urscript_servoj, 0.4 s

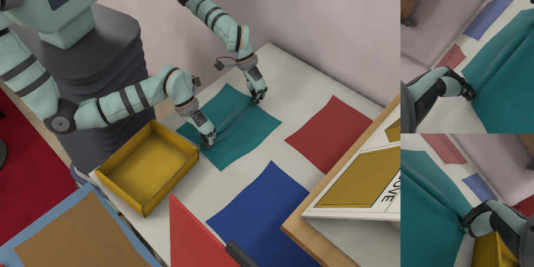R joints 31 10 -42 88 22 -101 97, 489 -52 21, 2 -1 -100, 96 -28 2, 0, tips 12 38 102, 17 47 104, 3 47 104. L joints 31 24 -30 84 41 -69 39, 549 157 21, 2 -1 -100, -96 28 -2, 0, tips 11 -52 99, 18 -37 103, 4 -31 101. Torso joints 314. Base. Camera 739 -505 780, -29 50 -81, 87 49 -1
servoj([0.5330, 0.1702, -0.7365, 1.5393, 0.3837, -1.7599, 1.6945]) # right
rq_move(255) # right
set_thumb([0.012, 0.038, 0.102]) # right
set_index([0.017, 0.047, 0.104]) # right
set_middle([0.003, 0.047, 0.104]) # right
servoj([0.5354, 0.4268, -0.5203, 1.4653, 0.7180, -1.2054, 0.6749]) # left
rq_move(255) # left
set_thumb([0.011, -0.052, 0.099]) # left
set_index([0.018, -0.037, 0.103]) # left
set_middle([0.004, -0.031, 0.101]) # left
set_torso([0.314])
set_base([0.000, 0.000, 0.0000])

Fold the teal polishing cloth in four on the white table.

servoj([0.5311, 0.1638, -0.7187, 1.5649, 0.3952, -1.7945, 1.6885]) # right
set_thumb([0.018, 0.069, 0.081]) # right
set_index([0.016, 0.024, 0.091]) # right
set_middle([0.004, 0.038, 0.099]) # right
servoj([0.5386, 0.4333, -0.5123, 1.4911, 0.7351, -1.2394, 0.6877]) # left
set_thumb([0.016, -0.057, 0.092]) # left
set_index([0.016, -0.028, 0.097]) # left
set_middle([0.004, -0.033, 0.101]) # left
set_base([0.000, 0.000, 0.0001])
